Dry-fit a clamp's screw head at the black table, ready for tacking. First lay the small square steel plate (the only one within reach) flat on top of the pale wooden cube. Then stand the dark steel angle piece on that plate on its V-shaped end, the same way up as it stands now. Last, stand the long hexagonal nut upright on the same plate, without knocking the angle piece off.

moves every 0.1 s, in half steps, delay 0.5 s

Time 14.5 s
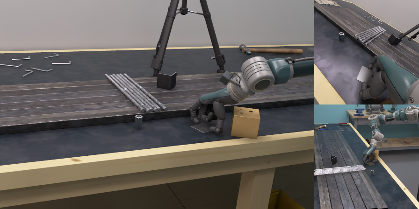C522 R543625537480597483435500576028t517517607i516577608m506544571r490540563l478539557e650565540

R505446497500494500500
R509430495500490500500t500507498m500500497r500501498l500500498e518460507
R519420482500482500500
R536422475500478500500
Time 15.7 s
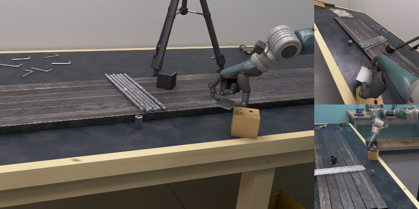C522 R559603532485597480420500560028t517518607i516577608m506545563r490542557l478541551e665549538

R504506498
hold
hold
hold
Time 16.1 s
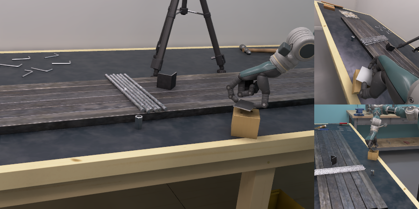C522 R570605534486597478415499552028t517518607i516577608m506545562r490542556l478542551e678541531

R502508497488496506500
R506514499481494511500
R506514502484498510500
R503510500493500505500
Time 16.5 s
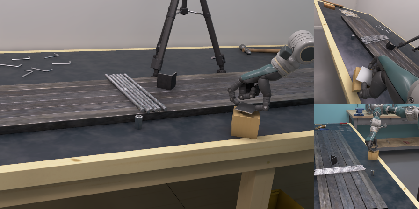C522 R571606534486597478415500552028t517518607i516577608m506545562r490542556l478542551e679541531

R500506497
hold
hold
Rt499505499i501494499
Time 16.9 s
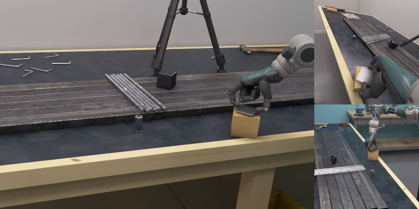C522 R571608534482593469414500550028t517518607i516577608m506545562r490542556l478542551e680540530

Rt500502500i501498500
Rt500499500i500501500
Rt500499500
Rt500498501i499503501
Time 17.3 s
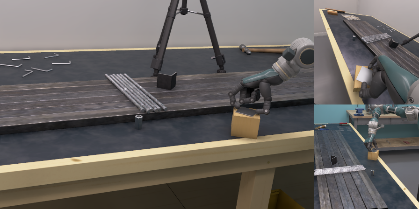C522 R571609534481593468414500551028t517517607i516576608m506545562r490542556l478542551e680540530

Rt499497502i499503502
Rt499496502i499503502
Rt499496502
Ri499502502
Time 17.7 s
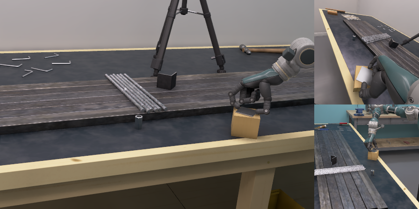C522 R571609534481593468414500551029t517517607i516577608m506545562r490542556l478542551e680540530

R500492497t499497502
R500482497i499502501
R495470503i500502500m500500501
R490464510t500501499i500500499m500499505r500498503l500499501
